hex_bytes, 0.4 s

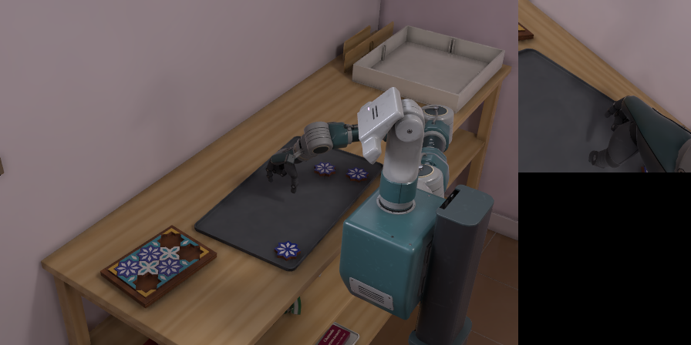R 66 1189 1634, -2 100 1, -77 -2 63, 46, tips 15 5 125, 15 88 126, 6 43 74, -10 40 66, -22 39 60. Base. Camera 2091, 0 58 82, 100 0 0

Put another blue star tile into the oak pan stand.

27279B8067F37EA93C86A800800800800800800800800800800800800800800800800800800
